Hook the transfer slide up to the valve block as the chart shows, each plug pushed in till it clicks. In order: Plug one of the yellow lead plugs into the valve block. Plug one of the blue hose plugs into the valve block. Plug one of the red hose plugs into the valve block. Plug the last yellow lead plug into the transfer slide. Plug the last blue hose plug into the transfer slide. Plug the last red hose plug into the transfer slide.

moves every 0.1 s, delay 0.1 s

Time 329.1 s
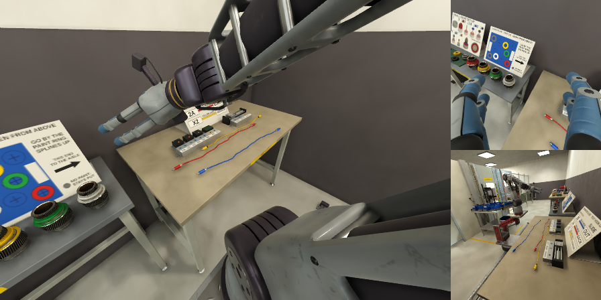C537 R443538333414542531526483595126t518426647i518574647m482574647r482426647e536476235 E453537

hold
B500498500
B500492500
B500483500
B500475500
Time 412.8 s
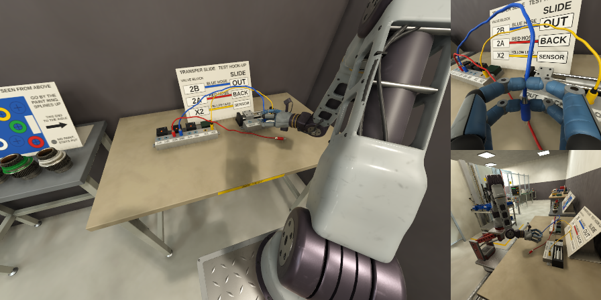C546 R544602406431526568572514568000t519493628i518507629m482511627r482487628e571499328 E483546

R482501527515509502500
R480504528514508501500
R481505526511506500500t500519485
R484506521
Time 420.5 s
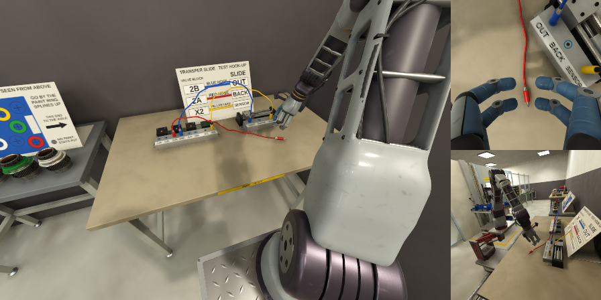C546 R563609396473596506528501596027t518479631i518521631m482521631r482479631e560489321 E483546

R507520496497494482500
R503522498497493485500
R500521499498494488500
R499513500499496493500
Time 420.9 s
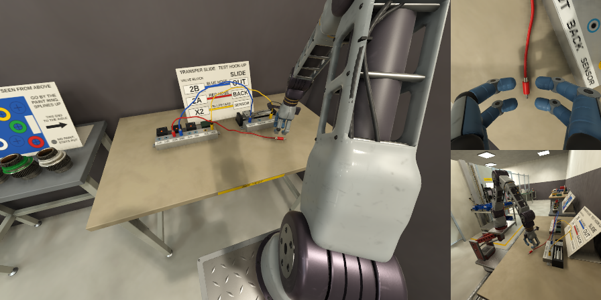C546 R566618395496600501519500598027t518479631i518521631m482521631r482479631e555491324 E483546

R499504499
hold
R500500500
R500502500
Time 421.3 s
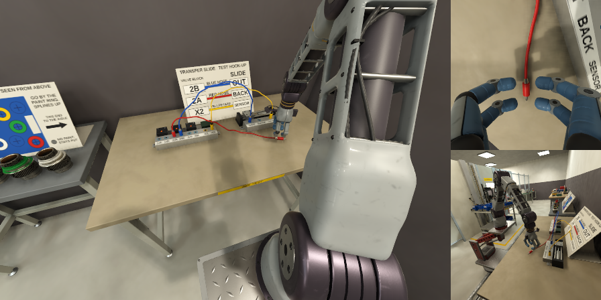C546 R566620395500600500516500599027t518479631i518521631m482521631r482479631e553492326 E483546

R498512501500501500500
R495522501
R495525501
R498522500
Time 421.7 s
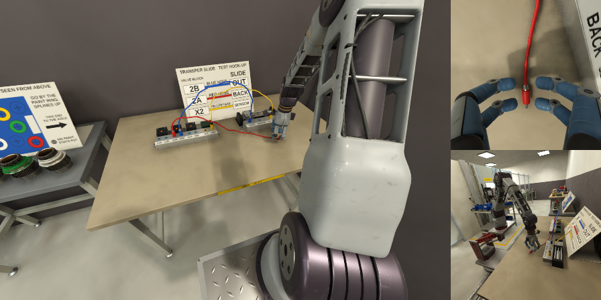C546 R565626395500600500517500599027t518479631i518521631m482521631r482479631e553494329 E483546

R499518500
R500513500
R500508500
R500504500
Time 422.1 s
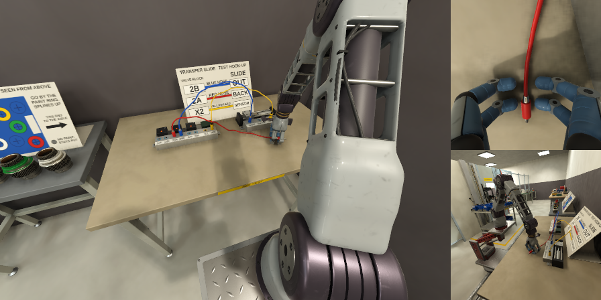C546 R565633395500600500517500599026t518479630i518521630m482521630r482479630e553498333 E483546

hold
Rt501500501
Ri500499501m500499501r500501501
Rt500504501i500496501m500495501r500504501
hold
Ri500495500m500495500r500504500
Rt500503500i500495500m500495500r500505500
Ri500495500m500495500
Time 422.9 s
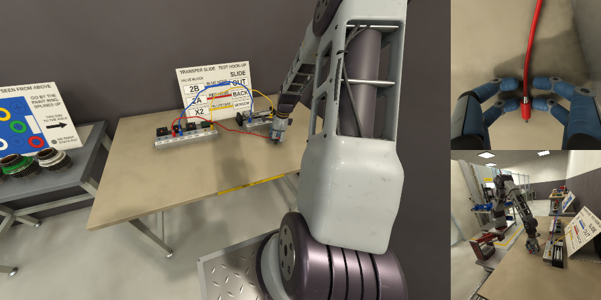C546 R565633395500600500517500599019t518483630i518518630m482517630r482482630e553498333 E483546

Rt500502501i500496501r500504501
Rt500503501i500496501m500501501r500499501
Rt500503501i500496501
Rt500504500i500495500m500501500
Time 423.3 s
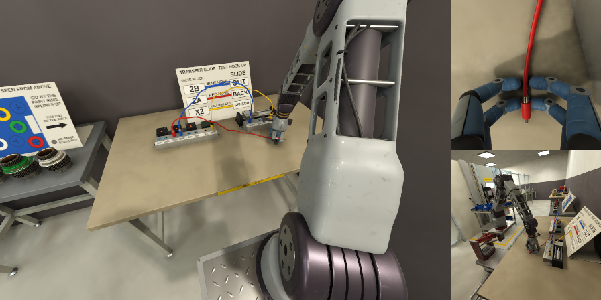C546 R565633395500600500517500599011t518485630i518512630m482514630r482485630e553498333 E483546

Rt500503500i500495500
Rt500503500i500495500
Rt500503501
Rt500503501i500495501
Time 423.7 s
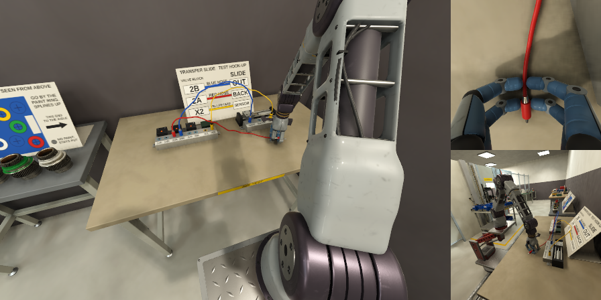C546 R565633395500600501517499599003t518489630i518508630m482515630r482484630e553498333 E483546

Rt500501500i500500501
Rt500507495i500487492m500487493r500513494
Rt500516488i500476480m500475482r500525483
Rt500521483i500468471m500468474r500532474
Rm500470476r500531476
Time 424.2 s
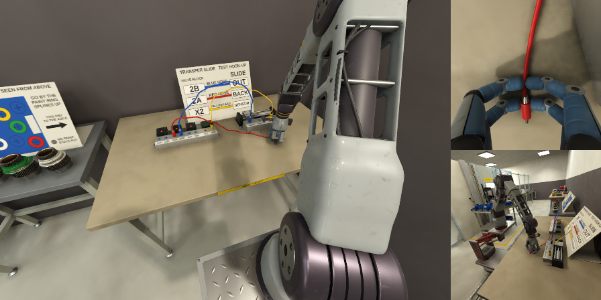C546 R565633395499600500517500599001t518491629i518507629m482512629r482486629e554498333 E483546

Ri500470474m500471478
Ri500470474
hold
hold
R500489500500501501500
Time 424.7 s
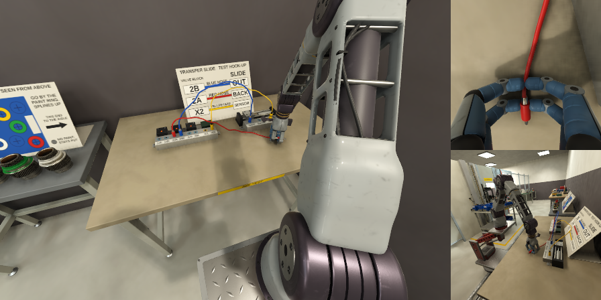C546 R565633395500600500517500599000t518492628i518507628m482511627r482486628e553499333 E483546

R500477500500503503500
R500471501502506508500
R500474502502509513500i500469474
R501477502503509516500
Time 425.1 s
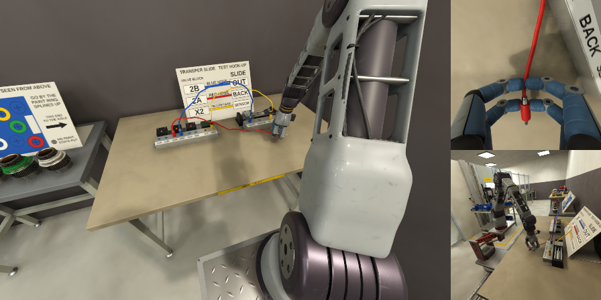C546 R564624395492600502524500597000t518492628i518507629m482511627r482486628e554495329 E483546

R500480504503509517500
R498482505504509517500t500520485i500469473
R497485506504508517500m500471478
R497487506505507517500
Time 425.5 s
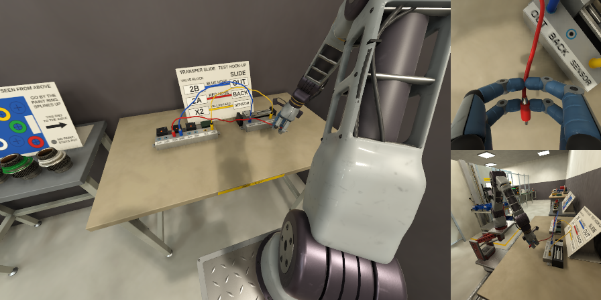C546 R563615397468594510537502593000t518492629i518506629m482511627r482486628e561492324 E483546

R497488507506507518500
R496489507506507518500
R496491508506507517500
R496493508507507516500
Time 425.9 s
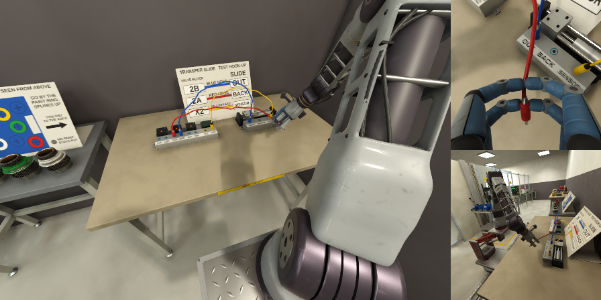C546 R561610401447582522545505589000t518491629i518506629m482511627r482486628e567492323 E483546

R496493508507508516500t501521484
R496494509508508516500
R495495509508508516500
R496496508508509515500
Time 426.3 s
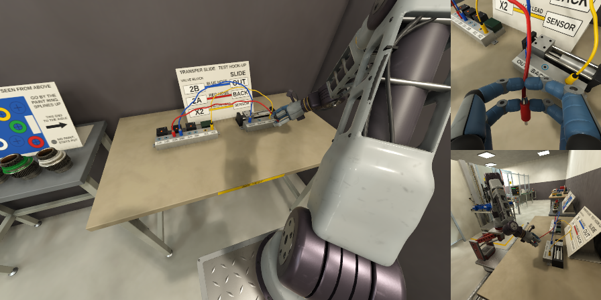C546 R559606405433565537554507584000t518491630i518506629m482511627r482486628e572495324 E483546

R495496508509509515500i500469472
R494497508510510514500t500521483
R495497509510511513500
R495496509510511512500r500532476
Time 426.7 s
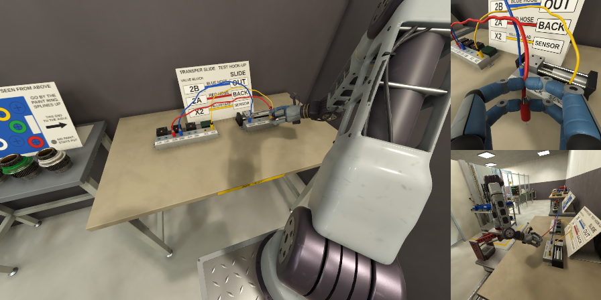C546 R557604409429546552563509577000t518492629i518506630m482511627r482486628e575499326 E483546

R494497510510512512500
R492497511511513510500
R492498513511514508500
R491500514511514506500
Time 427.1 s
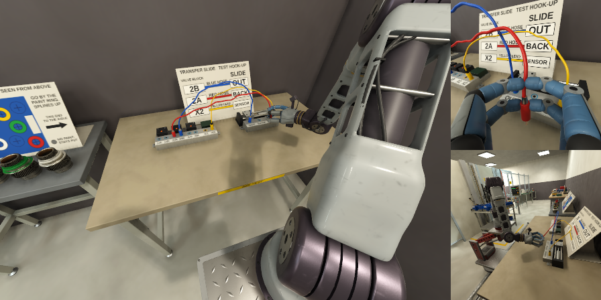C546 R554602414434525571574509566000t518492629i518506630m482511627r482486628e576502329 E483546

R490500516512515504500
R489502518512515502500
R488504521511514500500
R489506521507509499500
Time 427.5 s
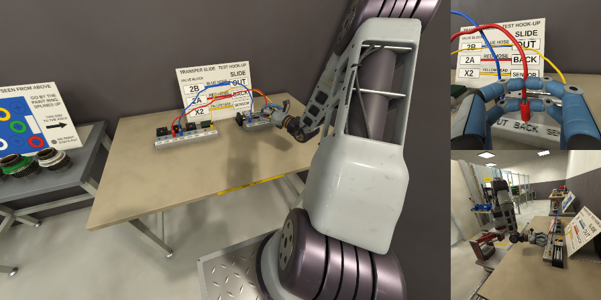C546 R550602423452507587588503548000t518492629i518506630m482511627r482486628e570507336 E483546

R490505520
R495503512
hold
hold
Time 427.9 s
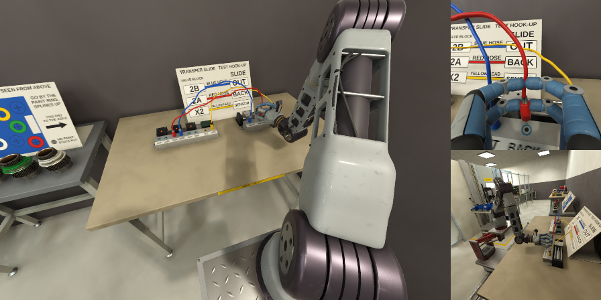C546 R547604429457503590590500543000t518492629i518506630m482511627r482486629e565512341 E483546

R500500500
hold
hold
R500504501501500501500
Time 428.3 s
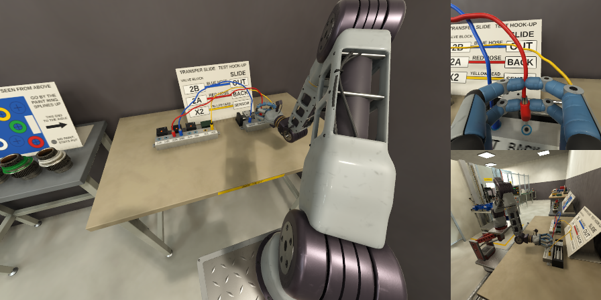C546 R547604429457504590590500543000t518492629i518506630m482511627r482486629e565512341 E483546

R500508501502500502500
R500510501502500503500
R501508501502500503500
R501508501
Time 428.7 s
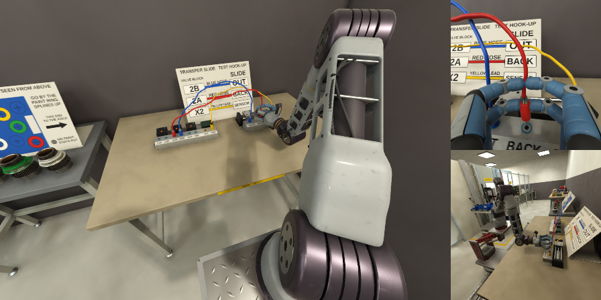C546 R547607430457500590590502543000t518492629i518506630m482511627r482486629e565516344 E483546

R500506500
R500505500
R500505500
R500504500
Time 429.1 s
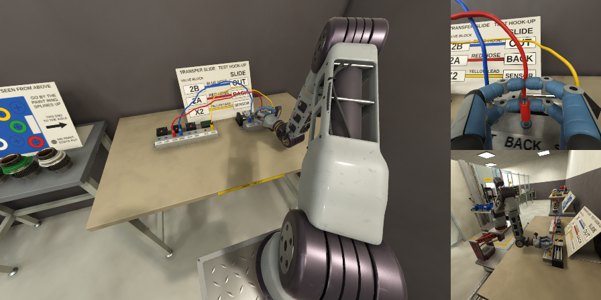C546 R547609430457499590590502543000t518492629i518506630m482511627r482486629e566519345 E483546

R500505500
hold
R500503500
hold
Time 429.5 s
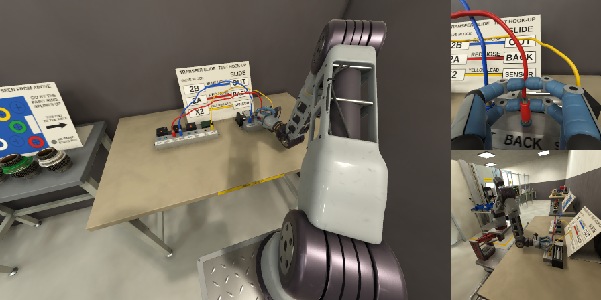C546 R547611430457499590590502543000t518492629i518506630m482511627r482486629e566520346 E483546

hold
R500502500
R501504499499500501500
R501505499
R500507499
R500509500
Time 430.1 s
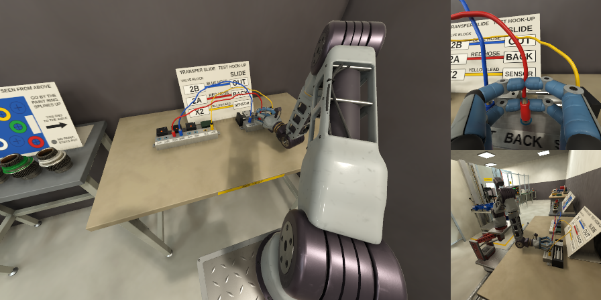C546 R547611430457499590590503543000t518492629i518506630m482511627r482486629e566520346 E483546

R500510500
R500512499
R500513499
R500511499
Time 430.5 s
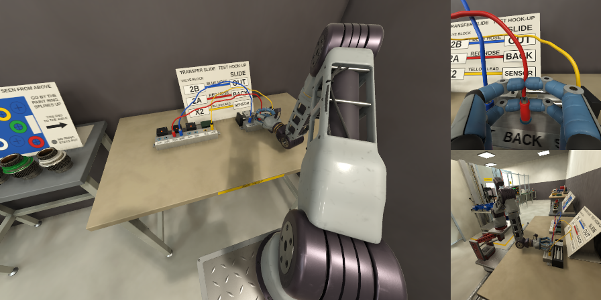C546 R547612430457499590590503543000t518492629i518506630m482510627r482486629e567522347 E483546

hold
hold
R500506500
R500503500
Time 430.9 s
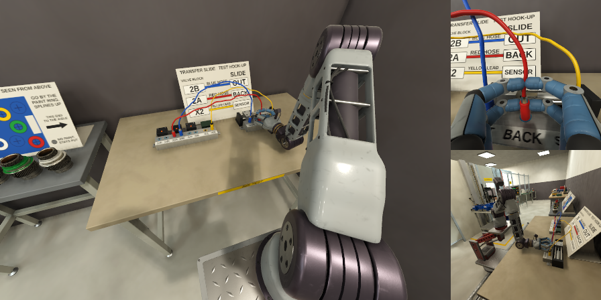C546 R547613430457499590590503543000t518492629i518506630m482510627r482486629e567522347 E483546

R500500499
R500498499
R500498500
hold
hold
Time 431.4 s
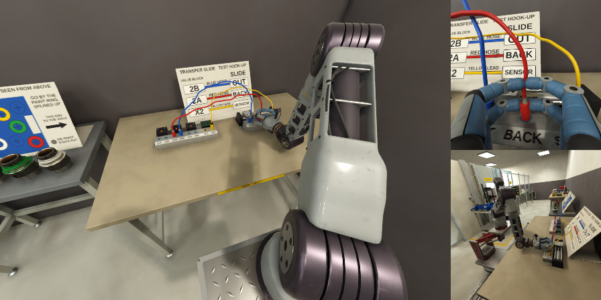C546 R547612429457500590590503543000t518492629i518506630m482511628r482486629e567521346 E483546

R500500500t501518486i500472476m500473481r500529479
R500501500t501507493i500486489m500486492r500517490
Rt500493500i500507499m500504501r500500499
R500501500t500488502i500515501m500510503r500493502
Rt500487502i500517501m500512502r500492501
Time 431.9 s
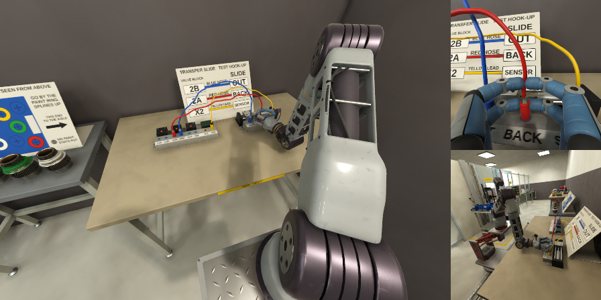C546 R547613429457499590590503543000t519490628i518507629m482511628r482485629e567521347 E483546

Rt500490502i500513502m500511503r500492502
Rt500497500i500505501m500504501r500497501
R501500498i500500501
R505498489t500502500m500498500r500501500
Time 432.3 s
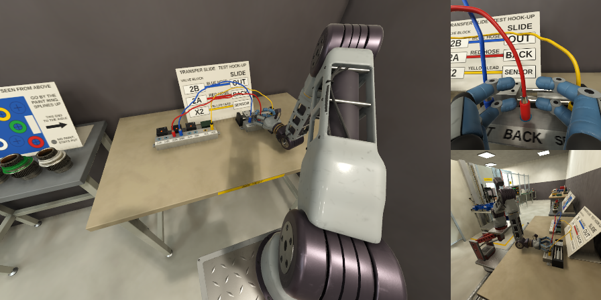C546 R547613429457500590590503543029t519477631i518523631m482523631r482478631e567522347 E483546

R510494479
R514488472496499500500
R515482470492498500500
R513478474488497499500
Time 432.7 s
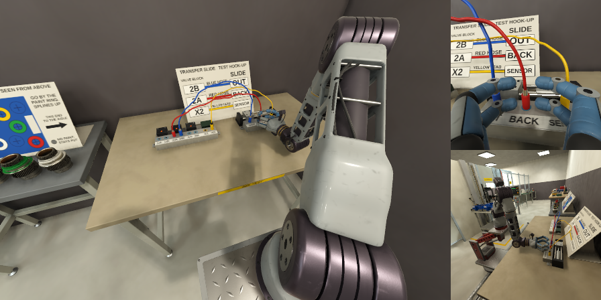C546 R551610421457502590590504543026t519479631i518521631m482521631r482478631e570517342 E483546

R510477481484495498500
R507475485483495496500
R506475488483496493500
R505476489484497491500
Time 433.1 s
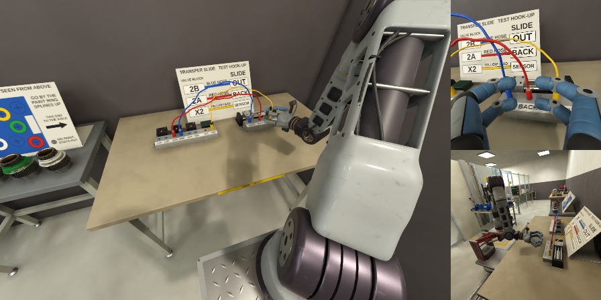C546 R556601412452521585588511547026t519479631i518521631m482521631r482478631e571498327 E483546

R505475490485499489500
R504473490487501487500
R504472490489502486500
R504475491492502489500
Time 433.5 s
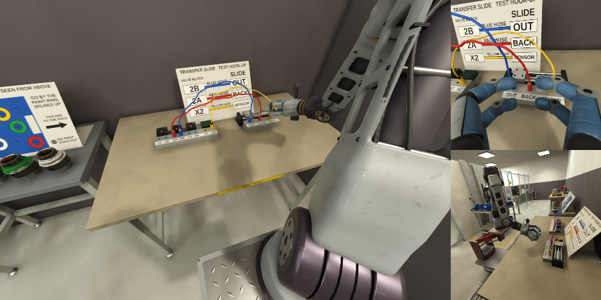C546 R558590407456546577588508546026t519479631i518521631m482521631r482478631e564482310 E483546

R503479493496502492500
R502488496498502495500
hold
R500500500
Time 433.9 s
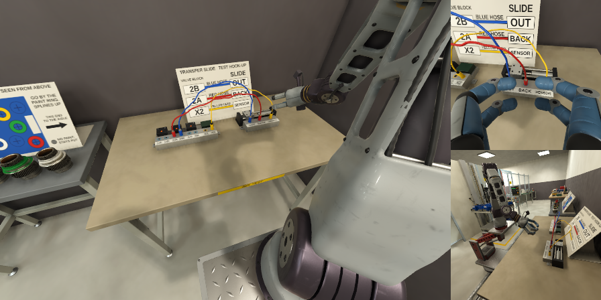C546 R560582404465557574590500543026t519479631i518521631m482521631r482478631e557475299 E483546

hold
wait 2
R499500500
hold
R499500500
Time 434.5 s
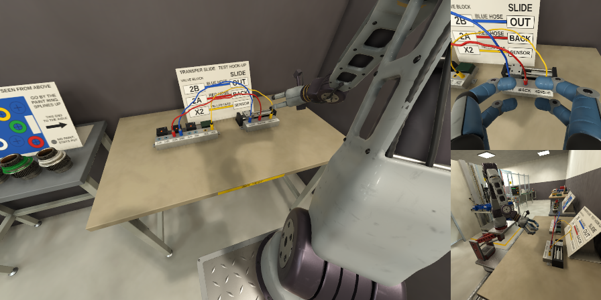C546 R559582404465557574590500543026t519479631i518521631m482521631r482478631e557475299 E483546

hold
hold
hold
hold
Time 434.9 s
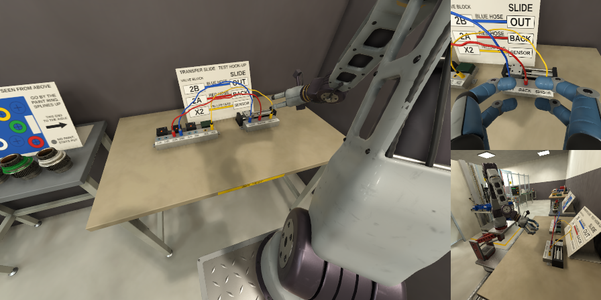C546 R559582404465557574590500543026t519479631i518521631m482521631r482478631e557475299 E483546

hold
hold
hold
hold
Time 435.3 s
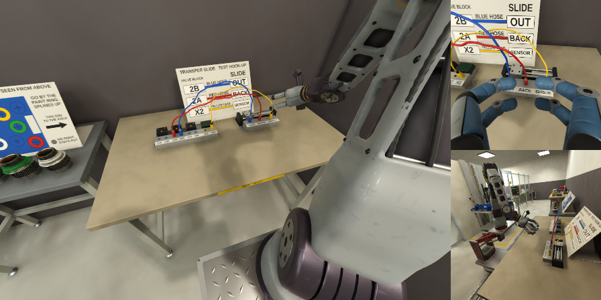C546 R559582404465557574590500543026t519479631i518521631m482521631r482478631e557475299 E483546

done
